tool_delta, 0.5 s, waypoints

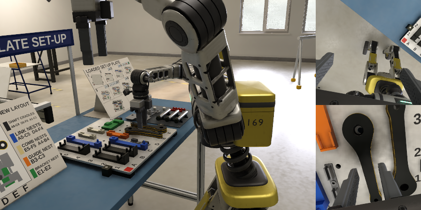R -85 468 1162, 0 100 1, 42 0 91, 33. L -143 90 649, 0 100 0, 6 0 100, 110. Base. Camera 1403, -1 31 95, 100 4 0

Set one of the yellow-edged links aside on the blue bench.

R501499535500500500499 L500500500
